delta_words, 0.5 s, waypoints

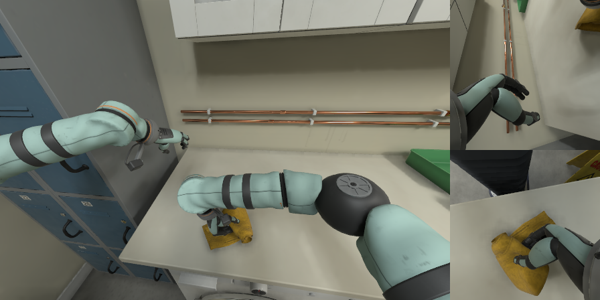R 11 450 266, 77 55 33, -50 84 -22, 12, tips 13 26 105, 18 51 106, 4 51 106. L -173 256 414, -21 81 54, -88 8 -46, 39, tips 12 -13 105, 18 -65 105, 3 -65 106. Base. Head 15 24. Camera 481, -2 54 84, 100 4 0

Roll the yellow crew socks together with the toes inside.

R left 6 up 1 near 3 tipnear 7 cw 1 tipleft 16 open 14t500491498i500510499m500509499 L right 1 tipaway 0 open 1t500500500i500501500m500500500 B500500500 E500500
